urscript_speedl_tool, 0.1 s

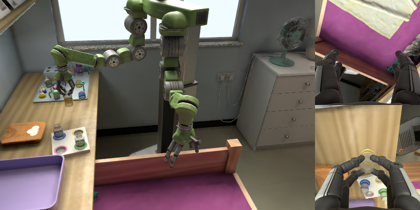R -532 798 1359, 0 100 1, 99 0 11, 11, tips 19 -13 145, 18 13 145, -18 14 145, -18 -14 145. L 131 783 819, 0 100 0, -78 0 -62, 126, tips 18 74 147, 18 -74 147, -18 -74 147, -18 74 147. Base. Camera 977, 2 54 84, 100 -3 0

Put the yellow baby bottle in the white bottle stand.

speedl(in_tool([-0.232, 0.083, 0.009, 0.00, 0.00, 0.00]), a=5) # right
rq_move(255) # right
set_thumb([0.000, 0.011, -0.005]) # right
set_index([0.000, -0.010, -0.006]) # right
set_middle([0.000, -0.012, -0.006]) # right
set_ring([0.000, 0.016, -0.004]) # right
speedl(in_tool([0.000, 0.000, 0.000, 0.00, 0.00, 0.00]), a=5) # left
rq_move(0) # left
set_thumb([0.000, 0.000, 0.000]) # left
set_index([0.000, 0.000, 0.000]) # left
set_middle([0.000, 0.000, 0.000]) # left
set_ring([0.000, 0.000, 0.000]) # left
set_base([0.000, 0.000, 0.00])
